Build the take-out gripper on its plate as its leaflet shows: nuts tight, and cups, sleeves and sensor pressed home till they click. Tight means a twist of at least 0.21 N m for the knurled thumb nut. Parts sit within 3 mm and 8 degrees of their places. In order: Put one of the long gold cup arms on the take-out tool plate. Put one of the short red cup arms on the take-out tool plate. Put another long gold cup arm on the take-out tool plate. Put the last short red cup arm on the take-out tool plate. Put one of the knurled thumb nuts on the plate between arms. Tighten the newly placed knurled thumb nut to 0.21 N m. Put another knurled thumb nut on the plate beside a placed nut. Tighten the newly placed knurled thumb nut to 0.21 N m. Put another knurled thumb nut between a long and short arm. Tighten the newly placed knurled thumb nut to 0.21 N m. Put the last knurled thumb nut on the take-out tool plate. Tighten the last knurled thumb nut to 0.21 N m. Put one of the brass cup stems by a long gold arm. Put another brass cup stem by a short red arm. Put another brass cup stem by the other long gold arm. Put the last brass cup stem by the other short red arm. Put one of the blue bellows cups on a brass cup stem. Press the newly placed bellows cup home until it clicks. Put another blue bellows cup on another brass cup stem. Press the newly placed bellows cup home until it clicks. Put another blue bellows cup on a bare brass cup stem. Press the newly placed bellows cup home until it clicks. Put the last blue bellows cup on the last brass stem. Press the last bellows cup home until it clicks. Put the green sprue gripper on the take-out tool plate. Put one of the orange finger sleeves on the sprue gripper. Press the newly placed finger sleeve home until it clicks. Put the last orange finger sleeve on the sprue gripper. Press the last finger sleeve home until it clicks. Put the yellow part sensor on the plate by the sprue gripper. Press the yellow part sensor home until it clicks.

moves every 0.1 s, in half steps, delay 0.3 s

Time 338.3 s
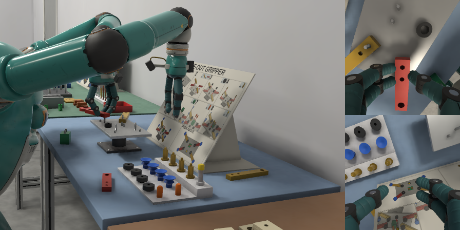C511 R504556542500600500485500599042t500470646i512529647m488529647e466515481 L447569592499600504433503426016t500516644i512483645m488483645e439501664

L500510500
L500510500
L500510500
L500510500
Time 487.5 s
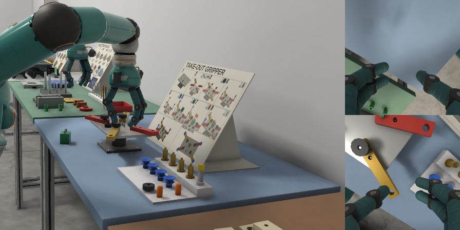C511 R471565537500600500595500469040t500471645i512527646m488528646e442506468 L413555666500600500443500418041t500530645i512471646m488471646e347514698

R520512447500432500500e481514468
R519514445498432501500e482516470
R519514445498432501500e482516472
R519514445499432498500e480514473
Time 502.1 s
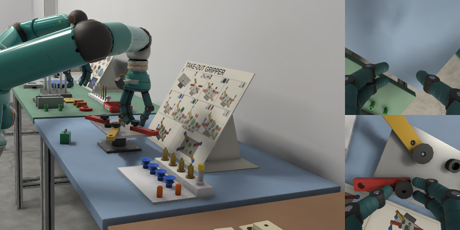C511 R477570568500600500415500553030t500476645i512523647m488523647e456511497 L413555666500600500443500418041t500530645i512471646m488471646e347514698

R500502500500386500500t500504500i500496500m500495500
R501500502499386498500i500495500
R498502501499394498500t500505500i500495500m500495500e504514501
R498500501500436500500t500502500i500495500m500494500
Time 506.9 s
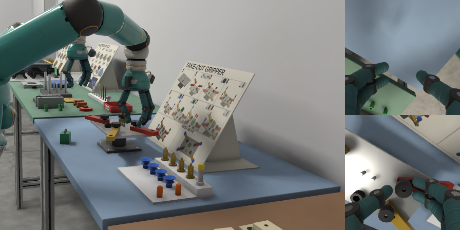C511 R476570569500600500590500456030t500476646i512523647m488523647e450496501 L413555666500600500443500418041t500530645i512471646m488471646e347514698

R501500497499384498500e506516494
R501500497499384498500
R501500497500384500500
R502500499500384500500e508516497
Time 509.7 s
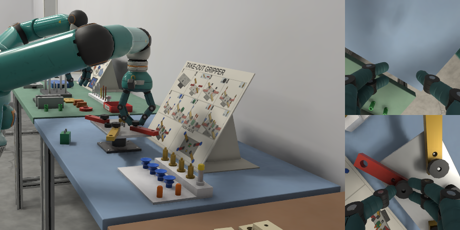C511 R477570568500600500403500522017t500483645i512516646m488516646e457513497 L413555666500600500443500418041t500530645i512471646m488471646e347514698

R497498499500618500500
R497496499500616500500e492480501
R497496499501616502500
R497498499501616502500e491476503
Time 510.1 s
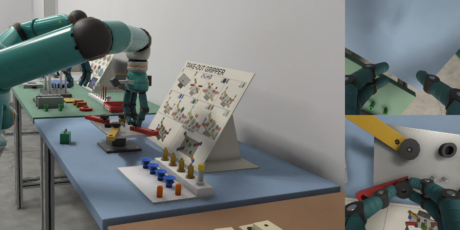C511 R477570568500600500453500588017t500483645i512517646m488516646e455510497 L413556666500600500443500418041t500530645i512471646m488471646e347514698

R498498501500618500500
R498496501498618501500
R498496501500616500500
R498498501500616500500e489478506
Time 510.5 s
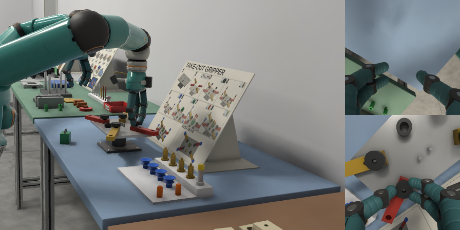C511 R476570568500600500546500589017t500483645i512517647m488516646e453504498 L413555666500600500443500418041t500530645i512471646m488471646e347514698

R498496501501616502500
R499496503501618502500
R501496502500618500500e488476508
R501496502500616500500
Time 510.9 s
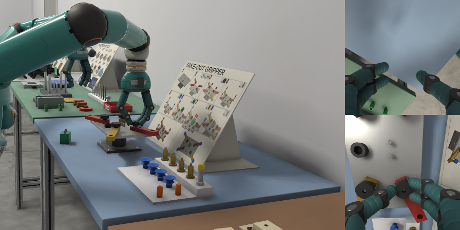C511 R476570568500600500594500533017t500483645i512517647m488516646e452502498 L413556666500600500443500418041t500530645i512471646m488471646e347514698

R501496502500616500500e486474509
R501496502500616500500
R501496502500618500500
R502496499502618499500e485476511
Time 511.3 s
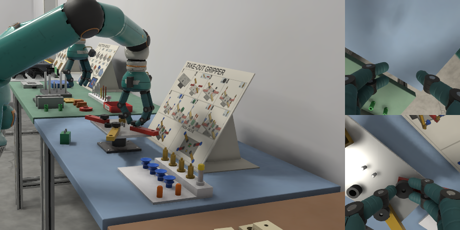C511 R476570569500600500587500450017t500483645i512517647m488516646e450498500 L413555666500600500443500418041t500530645i512471646m488471646e347514698

R502496499502608499500t500515494i500487495m500488495
R500496500500566500500t500505499i500496499m500496499
R500496500501520502500t500499500i500501500m500501500
Rt500498500i500502500m500502500
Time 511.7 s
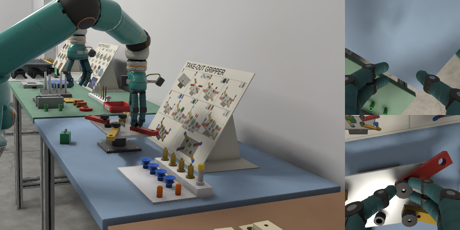C511 R476570569500600500519500402017t500483645i512516647m488516646e448493503 L413556666500600500443500418041t500530645i512471646m488471646e347514698

R500496500500498500500t500497499i500503499m500503499
Rt500497499i500504499m500504499
Rm500503500
R500502500500492500500i500503500m500503500
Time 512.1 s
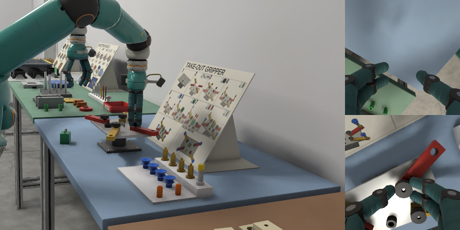C511 R476570569500600500501500400022t500480645i512519647m488518647e447492504 L413555666500600500443500418041t500530645i512471646m488471646e347514698

R497504499500452500500
R497504499499410498500t500499500e509514490
R497504499499388498500t500499501
R497502499498384501500
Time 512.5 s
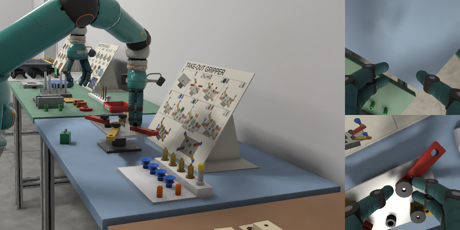C511 R476570569500600500508500400028t500478645i512523646m488522646e447492504 L413555666500600500443500418041t500530645i512471646m488471646e347514698

R499502496498384501500t500499501e511522490
R501500497500384500500
R499500498500382500500e509518490
R499500498500382500500
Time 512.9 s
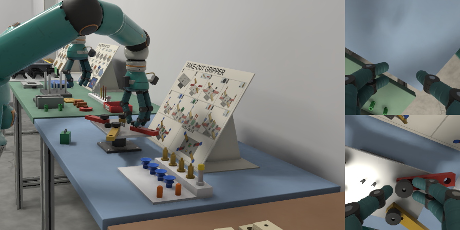C511 R476570568500600499578500437029t500477645i512523646m488523646e449496501 L413555666500600500443500418041t500530645i512471646m488471646e347514698

R499500498500384500500
R499502498500384500500e508518493
R502500499500384500500
R502500499499384498500
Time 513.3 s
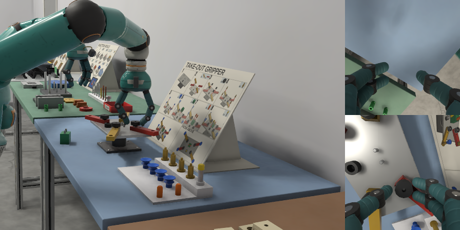C511 R476570568500600500596500529030t500476646i512523646m488523646e452502499 L413555666500600500443500418041t500530645i512471646m488471646e347514698

R502500499499384498500e507516496
R501500497500382500500
R502500499500382500500e506514498
R502502499500384500500
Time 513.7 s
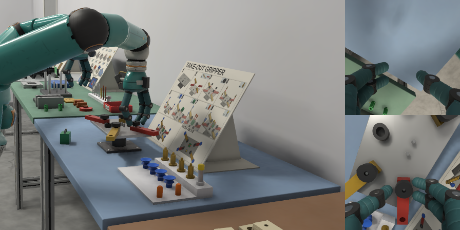C511 R476570568500600500551500586030t500476646i512523646m488523646e453505498 L413555666500600500443500418041t500530645i512471646m488471646e347514698

R501500502499384498500
R503500501499384498500e506516500
R501500502498382501500
R501498502500384500500e505512503
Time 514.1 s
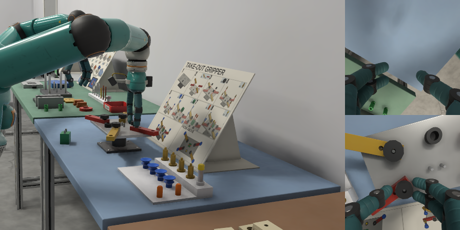C511 R476570568500600500458500591030t500476646i512523646m488523646e455509497 L413555666500600500443500418041t500530645i512471646m488471646e347514698

R501500502500384500500
R501500502499382498500e504512501
R501502502499382498500
R501500502500384500500t500505500i500496501m500497501e505514503
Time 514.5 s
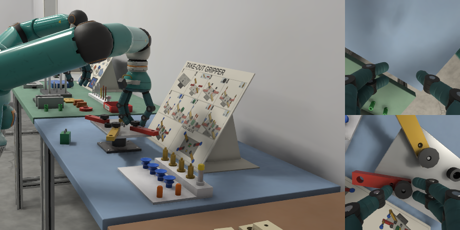C511 R477570568500600500404500527030t500476646i512523646m488523646e456512497 L413555666500600500443500418041t500530645i512471646m488471646e347514698

R498500501500384500500i500490501m500490501
R498500501500392500500t500506500i500493500e501506497
R498500501500434500500t500501500i500493500m500494500
R500500500500488500500t500505498i500496498m500498498
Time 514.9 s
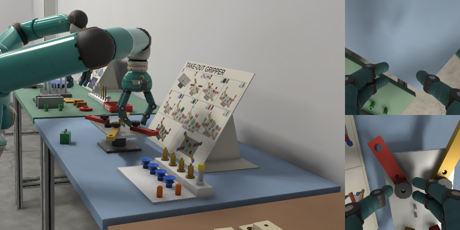C511 R477570569500600500411500454027t500478646i512522647m488522647e457515497 L413555666500600500443500418041t500530645i512471646m488471646e347514698

R502500499500548500500t500513495i500490496m500492496
R502500499500592500500t500521491i500485493m500487494
R501498497500614500500t500519492e496486499
R501498497500616500500t500515494i500487495m500489496
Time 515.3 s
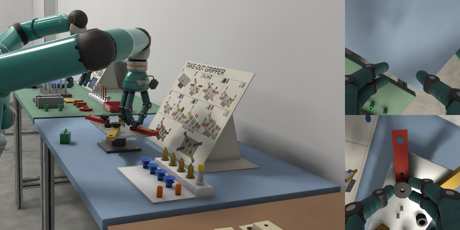C511 R476570569500600500431500428020t500480646i512517647m488516647e458516497 L413555666500600500443500418041t500530645i512471646m488471646e347514698

R501498497500618500500t500517493i500486495m500487495e494482500
R501498497500618500500t500519491i500485494m500486494
R499498496500616500500t500520491i500484494m500485494
R499498496500618500500i500483493e493482498
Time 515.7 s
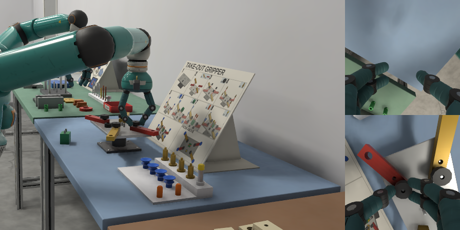C511 R477571568500600500400500501017t500482645i512516647m488515646e457514497 L413555666500600500443500418041t500530645i512471646m488471646e347514698

R499498496501618502500
R497498497500618500500e491478499
R497498497500616500500
R497498499500616500500
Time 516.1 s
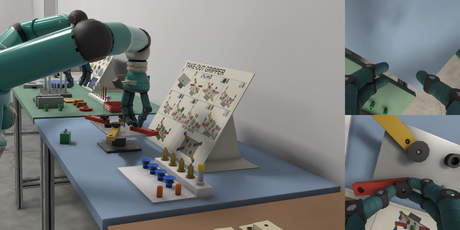C511 R477571568500600500436500576017t500482645i512516647m488516646e456511497 L413555666500600500443500418041t500530645i512471646m488471646e347514698

R497496499501618502500e492482503
R497498499501618502500
R497498499500616500500e491478505
R497496499500616500500
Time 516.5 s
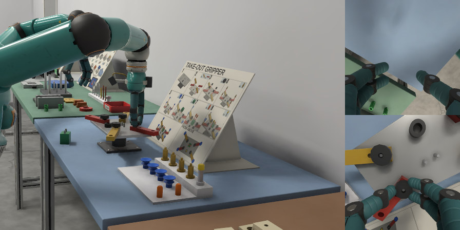C511 R476571568501600500516500599017t500482645i512516647m488516646e455507497 L413555666500600500443500418041t500530645i512471646m488471646e347514698

R498496501500616500500e490478508
R498496501501616502500
R498496501500616500500e490478508
R498496501500618500500
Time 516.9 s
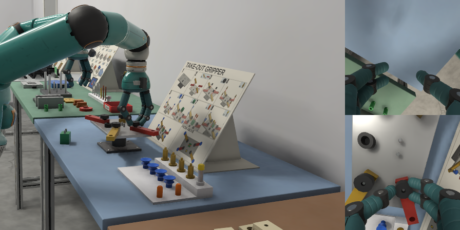C511 R476571568500600500585500552017t500482645i512516647m488516646e453503498 L413555666500600500443500418041t500530645i512471646m488471646e347514698

R498496501500618500500e489476510
R499496503501616502500
R501496502500616500500e487476511
R501496502502616499500
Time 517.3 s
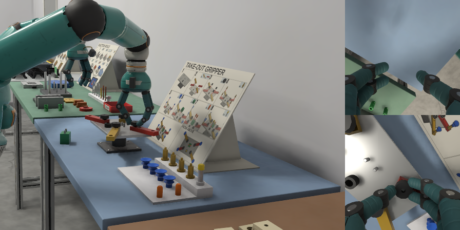C511 R476571568500600499595500469017t500482645i512516647m488516646e451499500 L413555666500600500443500418041t500530645i512471646m488471646e347514698

R501496502502616499500e485474511
R501496502500608500500t500515494i500487495m500488496
R500496500500566500500t500505499i500496499m500496499
Rt500499500i500501500m500501500
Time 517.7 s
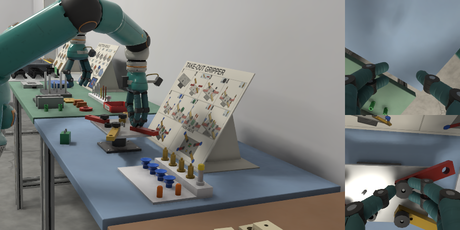C511 R476571569500600500539500408017t500482645i512516647m488516646e449495502 L413555666500600500443500418041t500530645i512471646m488471646e347514698

R500496500500500500500t500498500i500502500m500502500
Rt500497499i500503499m500503499
Rt500496499i500504499m500504499
Rt500496500i500505500m500505500
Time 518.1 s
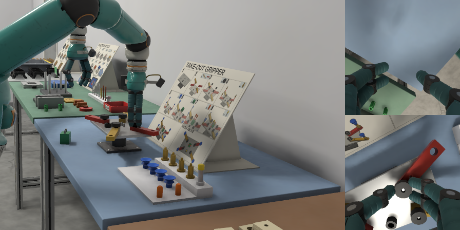C511 R476570569500600500501500400020t500480646i512518647m488517647e447491504 L413555666500600500443500418041t500530645i512471646m488471646e347514698

R500500500500492500500t500498500i500504500
R498502501500452500500i500502500
R497502499500410500500m500501500e509516489
R499502498500388500500
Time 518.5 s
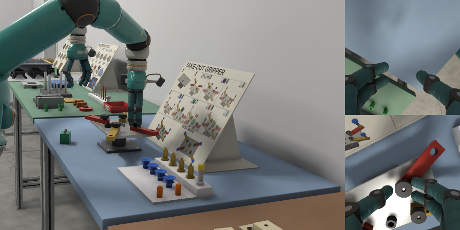C511 R476570569500600500502500400029t500477645i512522647m488522646e447491504 L413555666500600500443500418041t500530645i512471646m488471646e347514698

R499500498500384500500
R499500498500382500500e511520488
R499500496500382500500
R497500499500384500500
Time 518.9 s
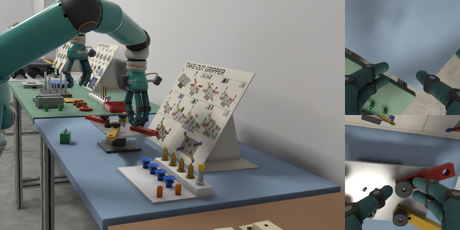C511 R476570569500600500563500422030t500477645i512523647m488523647e449495502 L413555666500600500443500418041t500530645i512471646m488471646e347514698

R499502498499384498500e508518493
R501500497499384498500
R501500497500384500500
R501500497500384500500e509518495
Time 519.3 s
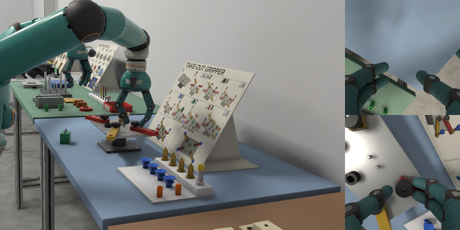C511 R476570568500600500600500508030t500477645i512523647m488523647e452500499 L413555666500600500443500418041t500530645i512471646m488471646e347514698

R502500499500384500500
R500500500500382500500e506512498
R502502499499382498500
R502500499499384498500
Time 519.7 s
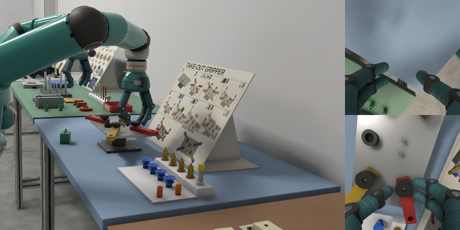C511 R476570568500600500568500574030t500477645i512523647m488523647e453504498 L413555666500600500443500418041t500530645i512471646m488471646e347514698

R502500499500384500500e508520497
R503500501500382500500
R501500502499382498500e506516500
R501500502499384498500
